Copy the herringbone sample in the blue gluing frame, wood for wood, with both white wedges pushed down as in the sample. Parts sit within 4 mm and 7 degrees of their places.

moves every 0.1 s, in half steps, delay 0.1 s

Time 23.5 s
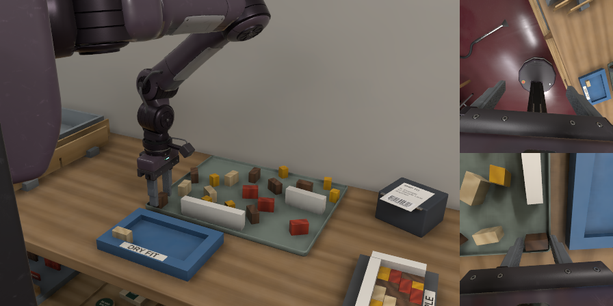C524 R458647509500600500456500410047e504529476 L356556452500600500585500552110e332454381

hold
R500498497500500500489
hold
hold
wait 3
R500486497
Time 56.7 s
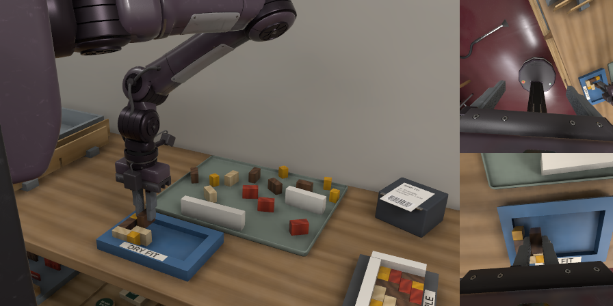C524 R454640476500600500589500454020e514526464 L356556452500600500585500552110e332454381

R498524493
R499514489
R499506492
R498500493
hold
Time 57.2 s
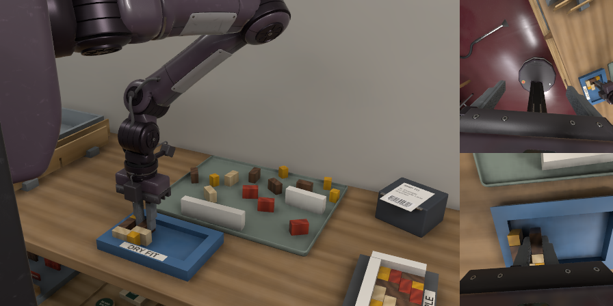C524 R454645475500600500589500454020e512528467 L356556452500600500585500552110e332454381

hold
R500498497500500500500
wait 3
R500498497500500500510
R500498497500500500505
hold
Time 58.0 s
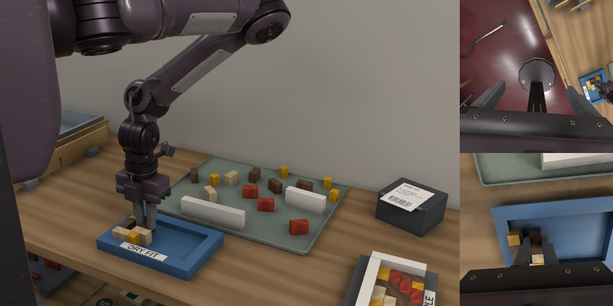C524 R454645475500600500589500454020e512528467 L356556452500600500585500552110e332454381

hold
R498492499
R497476498
R505468494
R521476486
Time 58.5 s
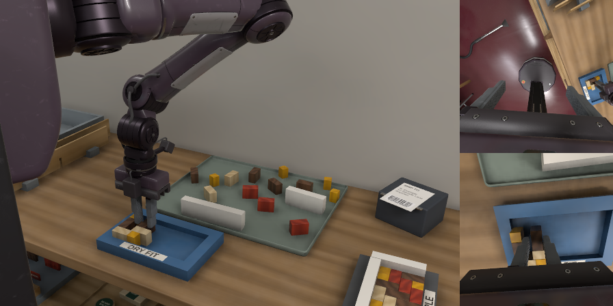C524 R454642475500600500589500454025e513528466 L356556452500600499585500552110e332454381

R533488480
R537500478
R529510482
R515526491
R497530500
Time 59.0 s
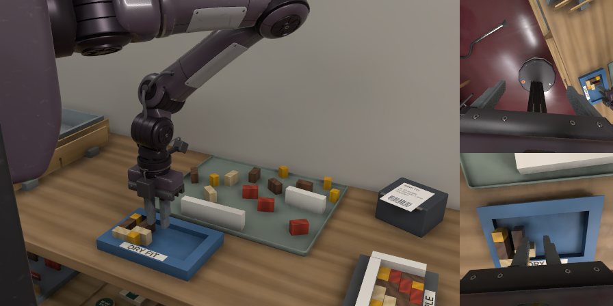C524 R462642471500600500589500454025e519524458 L356556452500600500585500552110e332454381

R481516508
R474502510
R478498509500500500500
R490498503
R501498496
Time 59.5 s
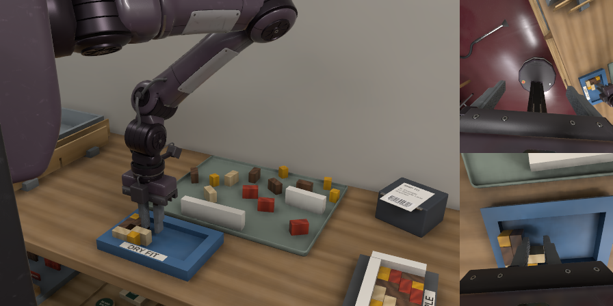C524 R458645473500600500589500454024e515527464 L356557452500600499585500552110e332454381

R505490494
R508470493
R504460495
R501474496
hold
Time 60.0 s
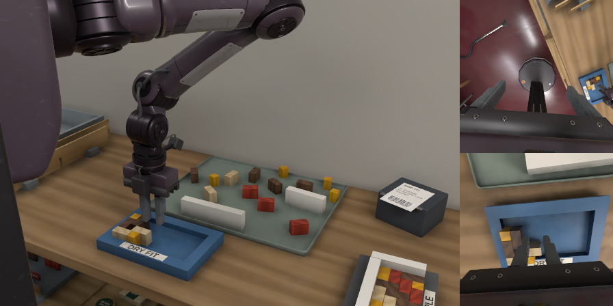C524 R459639472500600500589500454025e517525460 L356556452500600500585500552110e332454381

hold
hold
hold
R505482514500508500523
R509468535500518500500
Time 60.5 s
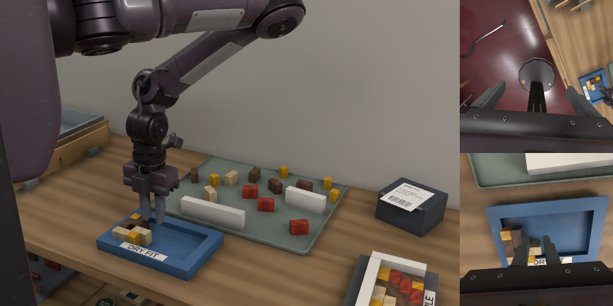C524 R459639473500600500589500454025e518524459 L356557452500600499585500552110e332454381

R517476566500532500500
R524490597500546500500
R528498610500552500500
R527500612500554500500
R528498610501554498500
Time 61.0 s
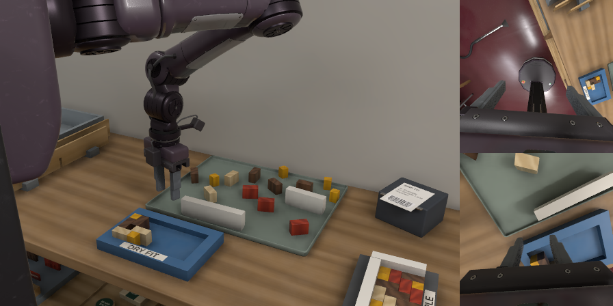C524 R465635497500600500564500423048e517524461 L356556452500600500585500552110e332454381

R527496609501552498500
R528496608501552498500
R529500606501548498500e457512553
R526506601500534500500e448510554
R524510594503520500500
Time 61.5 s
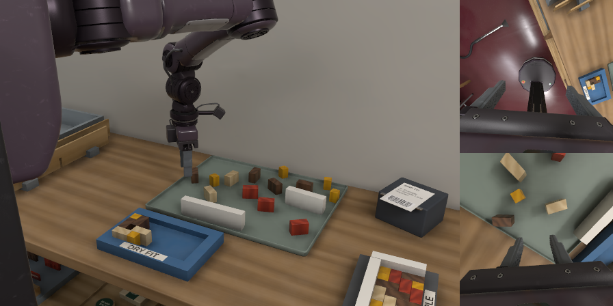C524 R473635528500600499521499402048e508528473 L356556452500600500585500552110e332454381

R521512574501510498500
R515510552
R506504525
R502500504503500500500
R501498496
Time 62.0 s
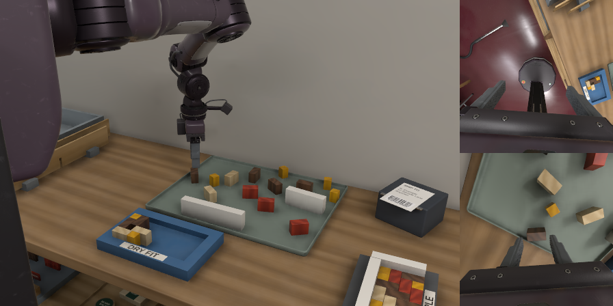C524 R476638544500600499514499401048e496531482 L356557452500600499585500552110e332454381

hold
hold
hold
R498518499
R500534497
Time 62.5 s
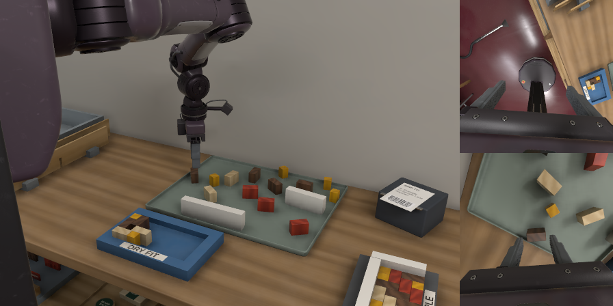C524 R477639544500600500514500401048e497531482 L356556452500600500585500552110e332454381

R500538497500502500500
R500532497
R498518496
hold
hold
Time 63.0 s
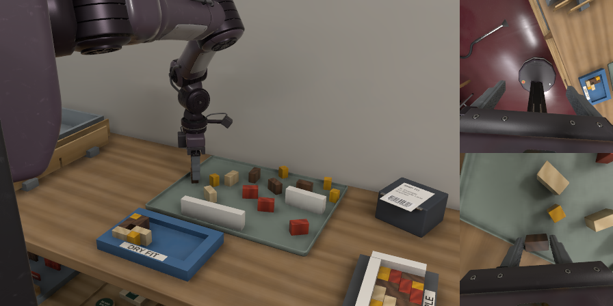C524 R477648544500600500513500401048e493535484 L356556452500600500585500552110e332454381

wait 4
R500496497
hold
hold
hold
R500498497500500500489
hold
hold
hold
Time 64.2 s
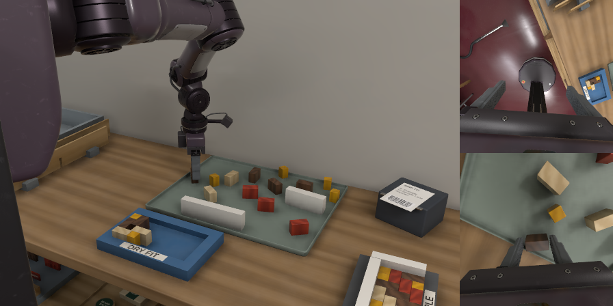C524 R477647544500600500513500401046e493535484 L356556452500600500585500552110e332454381

hold
hold
R499482494500500500495
R499456494
R497434485500502500500
R492424464500508500500
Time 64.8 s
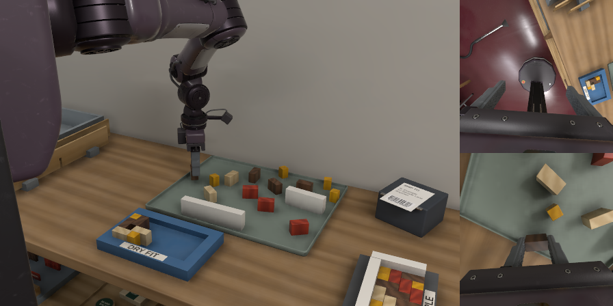C524 R477643544500600500513500401040e495533483 L356556452500600499585500552110e332454381

R485440431500516500500
R479470396500526500500
R475492375500530500500
R473498371499532502500
R472500370497532500500
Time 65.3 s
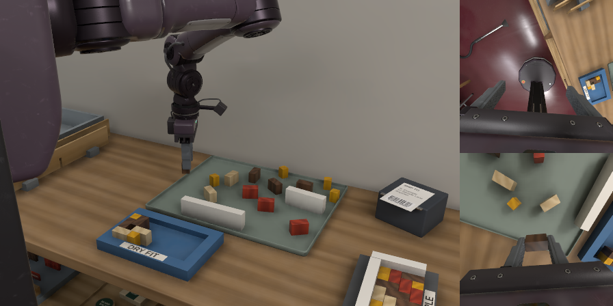C524 R473631523500600501495501400040e511526469 L356556452500600499585500552110e332454381

R471500371497532500500
R472500372499532502500e528490454
R475500369500530500500e524494456 Le503504502
R474502374500528500500e518494463
R474508379499522502500
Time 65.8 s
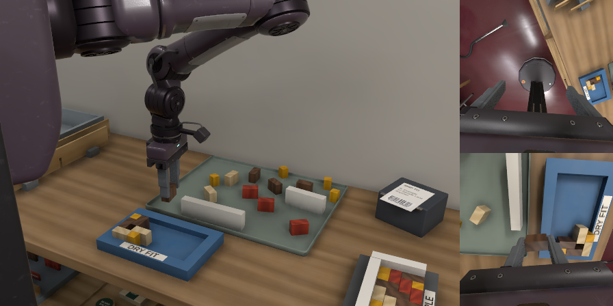C524 R465631487500600500465501406040e520523455 L356557452500600499585500552110e333454381

R478516394499514502500
R482518418
R489512449
R494504478
R498500493
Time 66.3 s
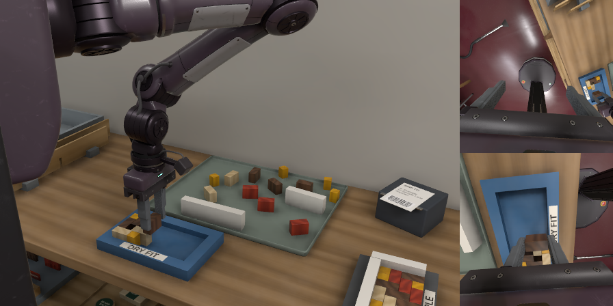C524 R460635462500600500454500411040e521522452 L356556452500600500585500552110e333454381

hold
hold
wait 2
R500500497
hold
hold
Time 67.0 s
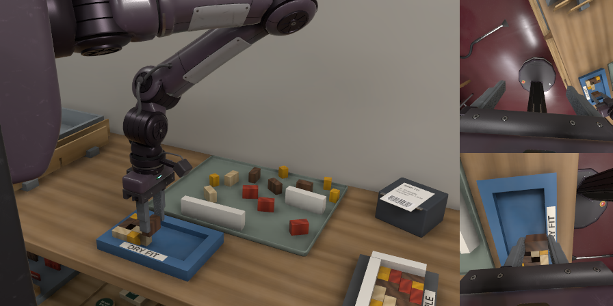C524 R460635461500600500454500411040e521522452 L356556452500600500585500552110e333454381

hold
R500516500
R500534500
R498542499
R496538499
R488524499
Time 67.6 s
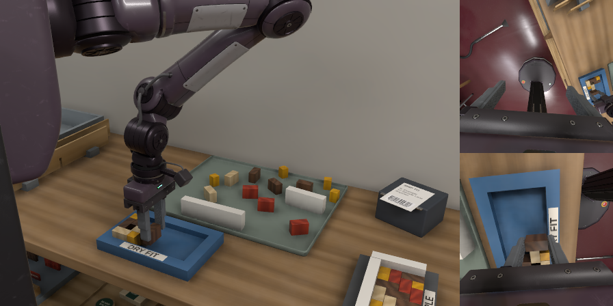C524 R460642462500600500454500411040e519524457 L356556452500600500585500552110e333454381

R480508500
R478500503
R480500503
R487500500
hold
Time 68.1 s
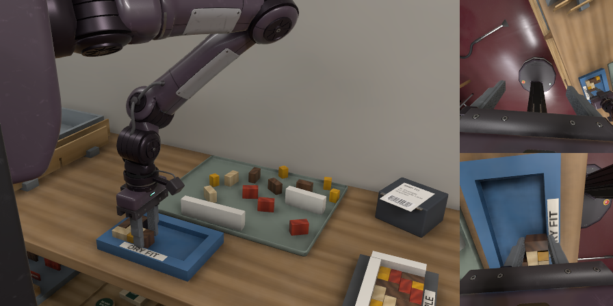C524 R456645463500600500454500411040e515527464 L356556452500600500585500552110e333454381

hold
hold
R500498497500500500500
hold
hold
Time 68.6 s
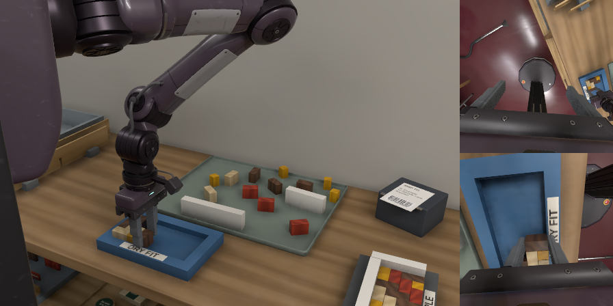C524 R456645463500600500454500411040e514528464 L356556452500600500585500552110e333454381

hold
R497498498500500500510
R497498498500500500508
hold
hold
R500498497
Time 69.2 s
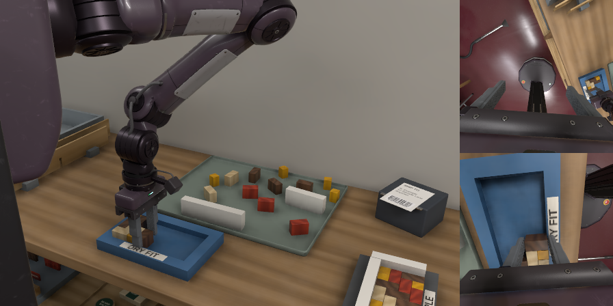C524 R455645463500600500454500411048e514528464 L356556452500600500585500552110e333454381

R502476497
R507448500
R537448521500494500500
R575464543500488500500
R600482560500484500500
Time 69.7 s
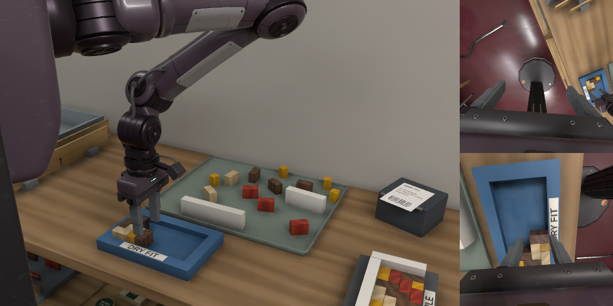C524 R459637465500600500456500410048e519523456 L356556452500600499585500552110e333454381

R611494566500482500500e522480436
R613498567500482500500
R610498567500482500500
R613500567501482498500
R611498566501484498500
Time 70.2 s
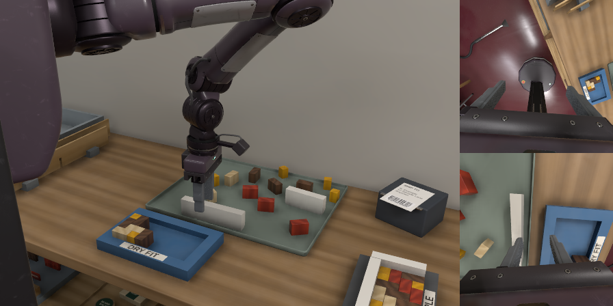C524 R489635484500600499471499404048e525516441 L356556452500600500585500552110e333454381

R608502563500486500500e495508519
R602508561500490500500e494516528
R585512550501494498500
R563514536
R537508518
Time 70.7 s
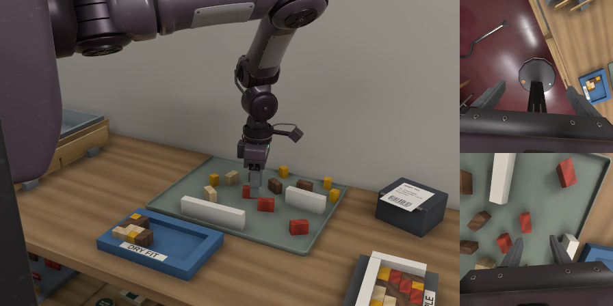C524 R518637502499600499483499402048e523518446 L356556452500600500585500552110e332454381

R512500504
hold
R498498496
hold
hold
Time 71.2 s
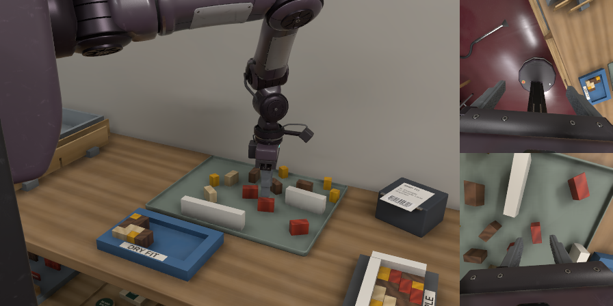C524 R522638505500600500483500401048e523519448 L356556452500600500585500552110e332454381

R500518497500498500480
R500536497500496500500
R498538499
R498532499
R500518497
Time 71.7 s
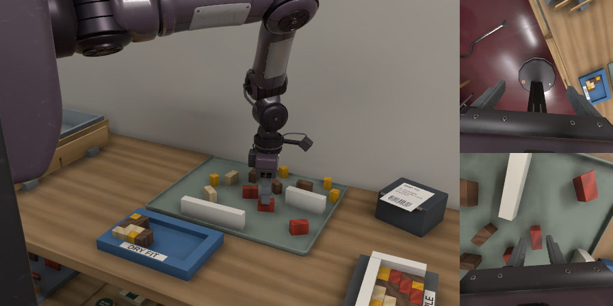C524 R522645505500600499485499401028e521521453 L356556452500600500585500552110e332454381

hold
hold
hold
hold
hold
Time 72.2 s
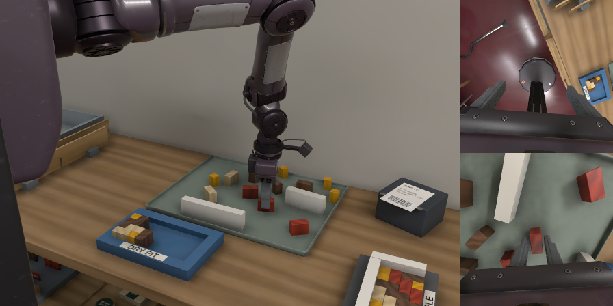C524 R522647505500600499484499401028e520522454 L356556452500600500585500552110e332454381

R498498499500500500488
hold
hold
hold
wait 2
R500484497503500500496
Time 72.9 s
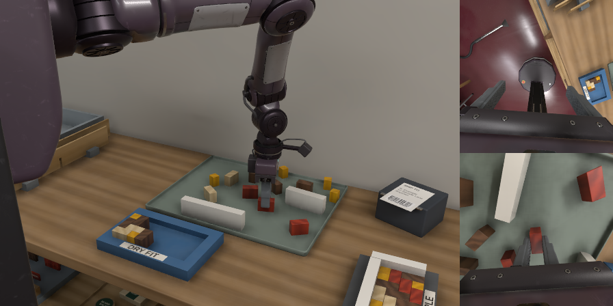C524 R522647505500600499484499401020e520522454 L356556452500600500585500552110e332454381

R500460497
R492440491500500500500
R477428480499502502500
R455440463500508500500e516484447
R426468443500514500500e511492456
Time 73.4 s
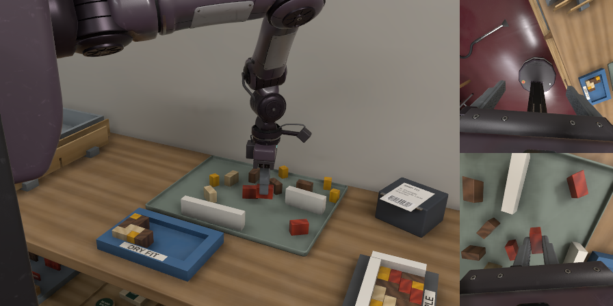C524 R520636503500600500484500401020e523517446 L356556452500600499585500552110e332454381

R408488429499516502500e508490463
R403496425499518502500e505494474
R403500425500518500500e502500484
R403500425500518500500e502500491
R402500424499518502500e499506504
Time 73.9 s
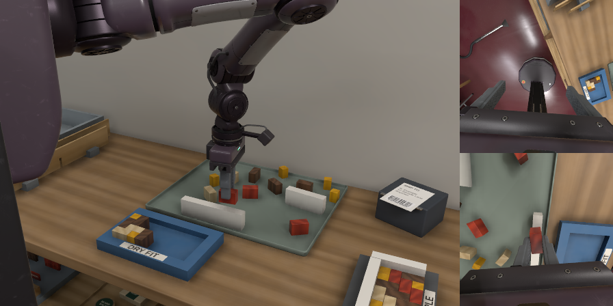C524 R496631485500600500469501405020e526515435 L356556452500600499585500552110e332454381

R403498425499516502500e498508516
R406502425500514500500e495512529
R411510432500510500500e491518548
R422516440499506502500
R440516454
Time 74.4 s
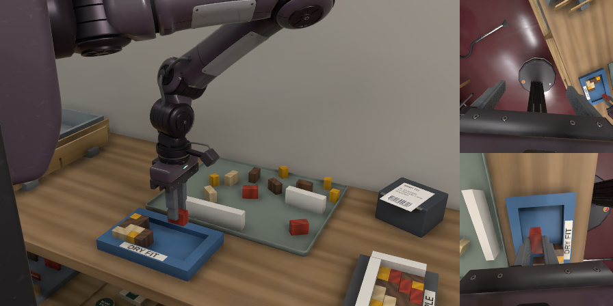C524 R470633465500600500455500411020e525518441 L356556452500600500585500552110e333454381

R463512469
R487504485
hold
R500498497
hold
